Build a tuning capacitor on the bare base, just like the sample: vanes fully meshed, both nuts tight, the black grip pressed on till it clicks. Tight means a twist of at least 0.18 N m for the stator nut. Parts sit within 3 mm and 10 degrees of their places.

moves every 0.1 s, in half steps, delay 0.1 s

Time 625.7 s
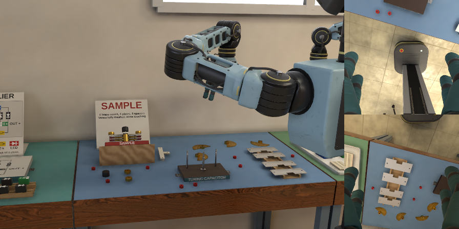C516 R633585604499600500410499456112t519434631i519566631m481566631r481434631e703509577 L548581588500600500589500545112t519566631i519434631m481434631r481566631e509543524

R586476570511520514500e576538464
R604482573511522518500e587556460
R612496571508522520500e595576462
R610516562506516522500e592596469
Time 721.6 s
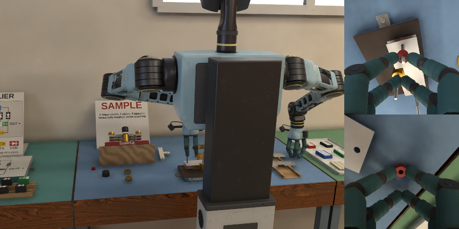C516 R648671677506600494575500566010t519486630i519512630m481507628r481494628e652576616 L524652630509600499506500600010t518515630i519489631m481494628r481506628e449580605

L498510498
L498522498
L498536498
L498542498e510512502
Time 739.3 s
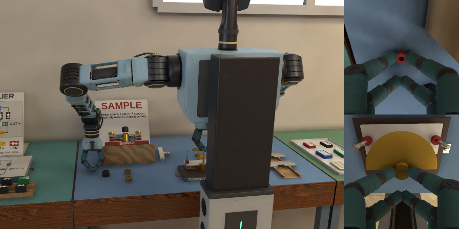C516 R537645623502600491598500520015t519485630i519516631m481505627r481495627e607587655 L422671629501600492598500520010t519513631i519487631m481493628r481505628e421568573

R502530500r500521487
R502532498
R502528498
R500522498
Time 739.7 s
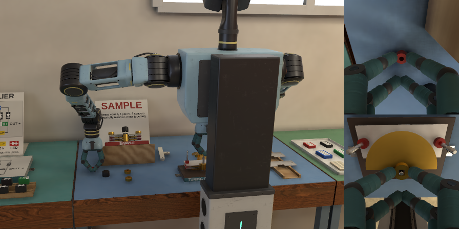C516 R537650623502600491598500520014t519485630i519516631m481505627r481495627e607589654 L422671629501600492598500520010t519513631i519487631m481493628r481505628e421568573

R502518500
R502510498
hold
hold
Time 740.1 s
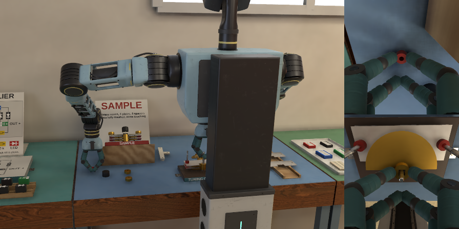C516 R537653623502600491598500520014t519485630i519516631m481505627r481495627e607590653 L422671629501600492598500520010t519513631i519487631m481493628r481505628e421568573

hold
R502508498
R502516498
R502526498
R502530498
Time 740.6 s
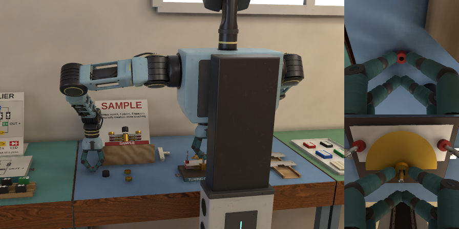C516 R537654623502600491598500520014t519485630i519516631m481505627r481495627e608591653 L422671629501600492598500520010t519513631i519487631m481493628r481505628e421568573

R502528498
R502520500
hold
R500504498
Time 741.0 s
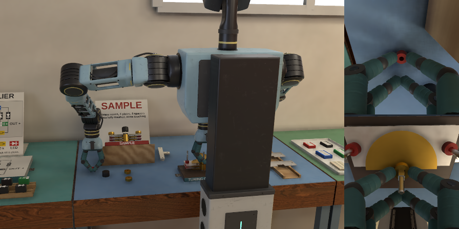C516 R537658623502600491598500520014t519485630i519516631m481505627r481495627e607592652 L422671629501600492598500520010t519513631i519487631m481493628r481505628e421568573

hold
hold
hold
Rt500511496i500481492m500489494r500511494
R502500500t500499500i500499500m500499500r500499500
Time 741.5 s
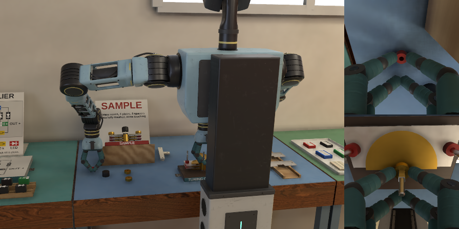C516 R537659623502600491598500520014t519485630i519516631m481505627r481495627e607592652 L422671629501600492598500520010t519513631i519487631m481493628r481505628e421568573

Rt500498500i500502500m500502500r500498500
Rt500496500i500504500m500504500r500496500
R502498498t500490500i500510500m500514502r500487502
R502492498t500481500i500519499m500522503r500478503
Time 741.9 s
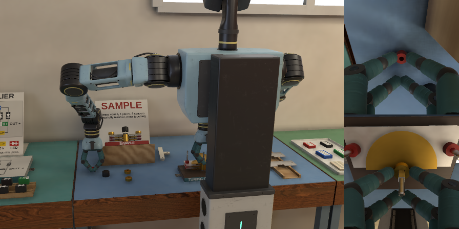C516 R537659623502600491598500520020t519482630i519518631m481508627r481492627e607592652 L422671629501600492598500520010t519513631i519487631m481493628r481505628e421568573

R502474498t500485500i500520499m500521503r500479503
R504452501t500493501i500510500m500515502r500484502
R511428516502506500500i500501501m500508501
R528414534502516500500i500497501m500504501
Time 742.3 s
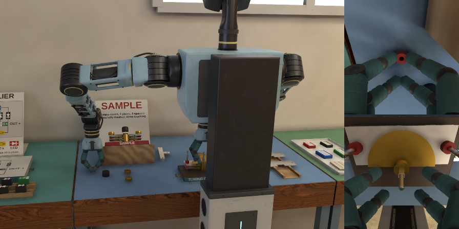C516 R537656623502600491598500520054t519466631i519536630m481528630r481472631e608591653 L422671629501600492598500520010t519513631i519487631m481493628r481505628e421568573

R559422554502538500500m500503500
R591440567502560500500
R616466572502576498500r500499500
R633486569504584499500
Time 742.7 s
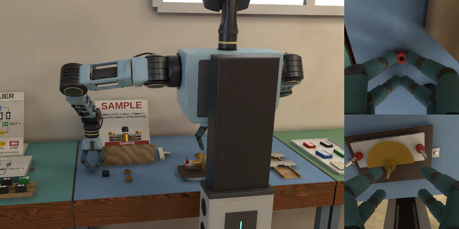C516 R544643630499600492600501503050t519467631i519533631m481533631r481468631e618585654 L422671629502600492598500520010t519513631i519487631m481493628r481505628e421568573

R641502562505586497500
R646512557505586497500
R649520552503586494500
R650528548503584494500
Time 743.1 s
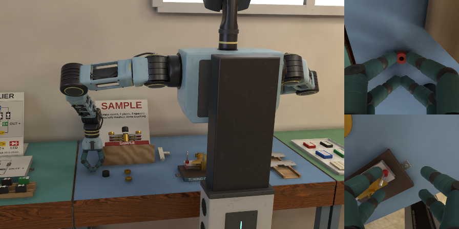C516 R565642641497600495591501458050t519467631i519533631m481533631r481468631e643580645 L422671629502600492598500520010t519513631i519487631m481493628r481505628e421568573

R651534542503582494500
R652540538503580494500
R653544532503578494500
R650550525503574494500
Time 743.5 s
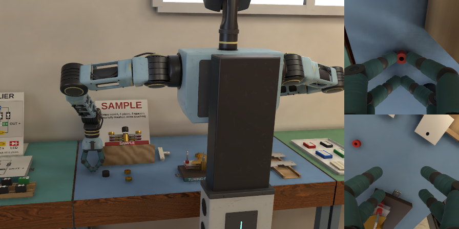C516 R589647649497600498562500422050t519467631i519533631m481533631r481467631e661573628 L422671629502600492598500520010t519513631i519487631m481493628r481505628e421568573

R642552516503566494500
R627552505501556496500
R601546493501538496500
R574536488500522498500
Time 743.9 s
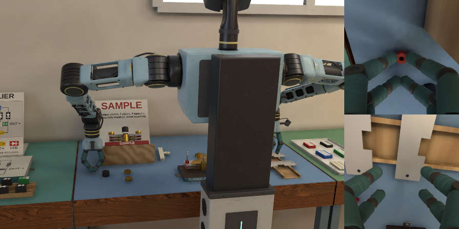C516 R614657652499600499525500403050t519467631i519533631m481533631r481467631e670565613 L422671629502600492598500520010t519513631i519487631m481493628r481505628e421568573

R543524488
hold
hold
hold
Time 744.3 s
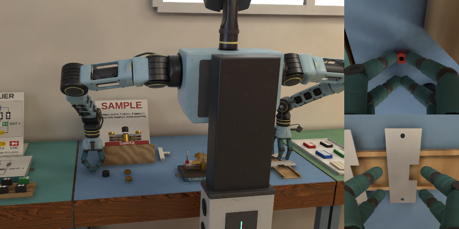C516 R621660651499600500519500402050t519467631i519533631m481533631r481467631e671563610 L422671629502600492598500520010t519513631i519487631m481493628r481505628e421568573

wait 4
R498498500
hold
hold
R500500498
hold
hold
R499506496
R499512496
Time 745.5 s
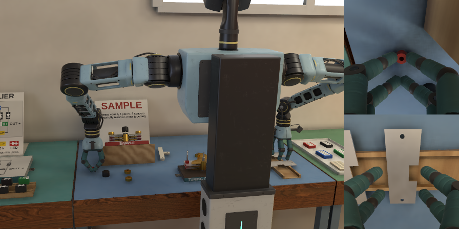C516 R621661651500600500519500402050t519467631i519533631m481533631r481467631e671563610 L422671629502600492598500520010t519513631i519487631m481493628r481505628e421568573

R499520494500502500500
R499526496
R499528496
R499528496
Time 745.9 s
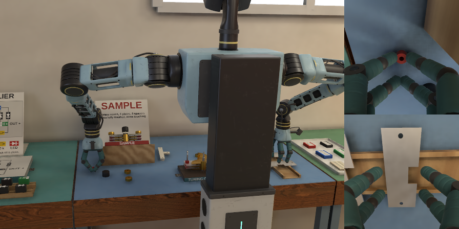C516 R621664650500600500518500402050t519467631i519533631m481533631r481467631e670565611 L422671629502600492598500520010t519513631i519487631m481493628r481505628e421568573

R500522498
R500518498
hold
hold
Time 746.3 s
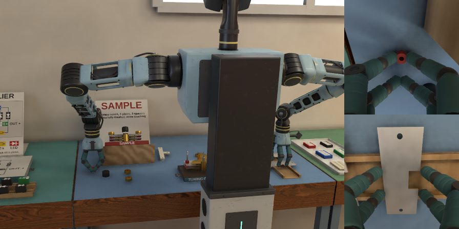C516 R621668650500600500518500402050t519467631i519533631m481533631r481467631e670566613 L422671629502600492598500520010t519513631i519487631m481493628r481505628e421568573

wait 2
R500500498500498500500t500512500i500488500m500488500r500512500
hold
Rt500506500i500491500m500488500r500512500
R500502498t500505498i500492498m500494499r500506499
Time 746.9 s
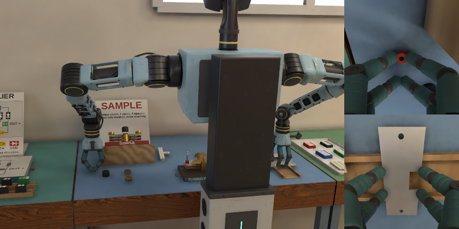C516 R621668650500600500518500402038t519474632i519528632m481527631r481474631e670567613 L422671629502600492598500520010t519513631i519487631m481493628r481505628e421568573

R500504500500502500500t500508497i500488496m500489497r500512497
R500500500t500510497i500487496m500488496r500513496
R500488500i500485496m500486496r500514496
R495472503t500511497i500484495m500484495r500516495
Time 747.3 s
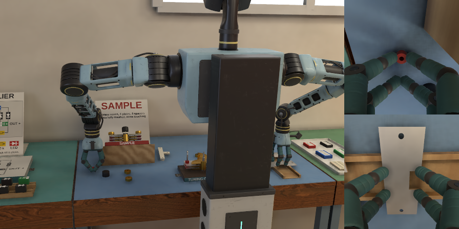C516 R621667650500600500518500402034t518475631i519526631m481525631r481475631e670567613 L422671629502600492598500520010t519513631i519487631m481493628r481505628e421568573

R475448513t500512497i500482495m500483495r500517495
R451430523t500513496i500481494m500482494r500518494
R418420525t500514496i500479493m500480493r500520493
R392418520500498500500
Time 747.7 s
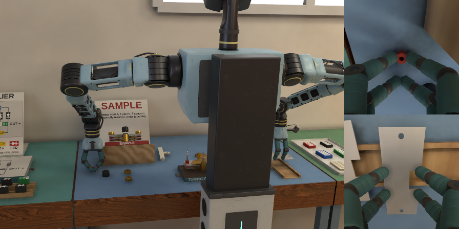C516 R616660652500600500518500402034t518476631i519526631m481525631r481475631e670566613 L422671629502600492598500520010t519513631i519487631m481493628r481505628e421568573

R370424509t500515495i500477492m500478492r500522492e462532578
R358434497t500516495i500476492m500477492r500523492
R350446487t500517495i500475491m500476491r500524491
R348456476
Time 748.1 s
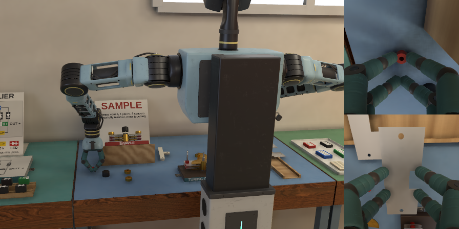C516 R596648654500600500518500402034t518476631i519526631m481525631r481475631e665570624 L422671629501600492598500520010t519513631i519487631m481493628r481505628e421568573

R347466468
R347474460
R348484452500498502500e368548588
R352492444
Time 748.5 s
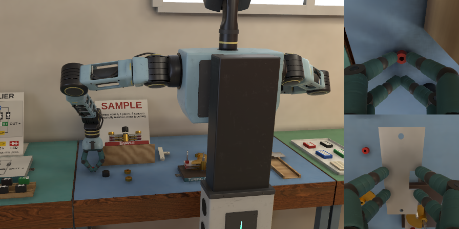C516 R571642649501600500518500402034t518476631i519526631m481525631r481475631e649579640 L422671629502600492598500520010t519513631i519487631m481493628r481505628e421568573

R363502438
R380510436
R408516441
R436516453
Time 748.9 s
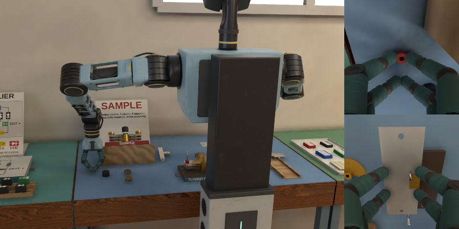C516 R549643640501600500519500402034t518476631i519526631m481525631r481475631e627586651 L422671629502600492598500520010t519513631i519487631m481493628r481505628e421568573

R463512468
hold
hold
hold
